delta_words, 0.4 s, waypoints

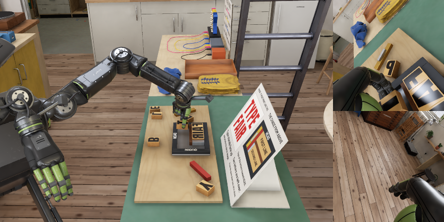R -297 563 691, 0 100 0, 65 0 -76, 96, tips 15 -12 123, 21 106 124, 4 106 125, -13 107 122, -28 104 102. L 52 759 1308, -11 99 0, -5 -1 -100, 33, tips 15 -23 125, 24 -70 125, 6 -70 126, -10 -43 56, -22 -42 51. Base. Camera 828, -1 47 88, 100 3 0

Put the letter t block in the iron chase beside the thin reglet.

R right 0 tipaway 0t500500500 L right 1 down 9 away 1 tipleft 2 close 15t502480495i499511497m500509497r500501500l500500500 B500500500
